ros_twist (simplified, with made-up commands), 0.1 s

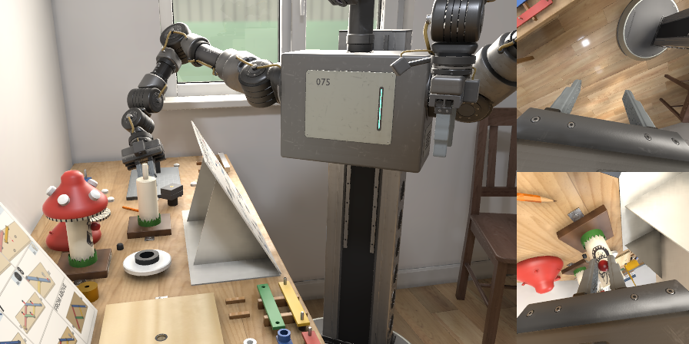R 277 -500 107, 54 55 -64, -52 82 26, 18. L 380 240 314, 0 0 -100, -100 3 0, 72. Camera 1247 305 518, -86 -42 -30, -44 90 -1

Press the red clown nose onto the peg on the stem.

right_twist: {linear: {x: 0.026, y: 0.020, z: -0.008}, angular: {x: 0.00, y: 0.00, z: 0.00}}
right_gripper: {position: 0.000}
left_twist: {linear: {x: 0.000, y: 0.000, z: 0.000}, angular: {x: 0.00, y: 0.00, z: 0.00}}
left_gripper: {position: 0.072}
